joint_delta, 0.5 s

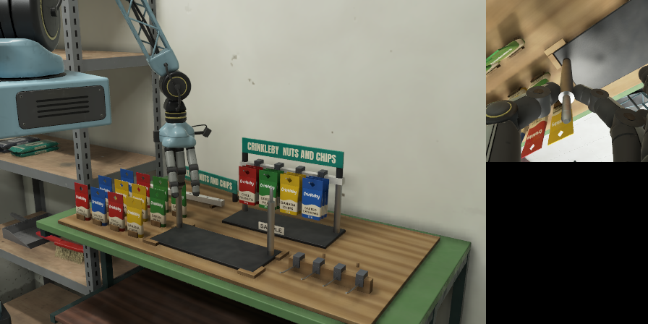R joints -54 59 -27 112 65 26 87, 552 305 168, 0 0 -100, -34 -94 0, 12, tips 0 -20 175, 30 95 176, 0 16 177, -30 106 171. Torso joints 870. Camera -186 -925 614, 60 75 -26, 78 -62 0

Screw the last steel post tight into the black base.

R436534420499582564960488t500518493i500500500m500473487r500502499
